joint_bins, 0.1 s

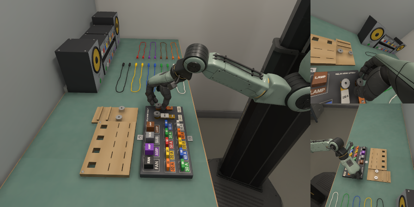R joints 76 1 109 -19 -78 30, 153 -493 54, 0 0 -100, -31 -95 0, 33, tips 23 28 149, 31 81 150, 8 80 150, -13 48 79. Torso joints 754. Base. Camera 693 -286 525, -72 -29 -63, -39 92 2

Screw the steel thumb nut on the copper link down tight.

128 129 130 128 125 127 69 127 131 127 128 128 128 128 128 128 128 128 128 128 128 128 128
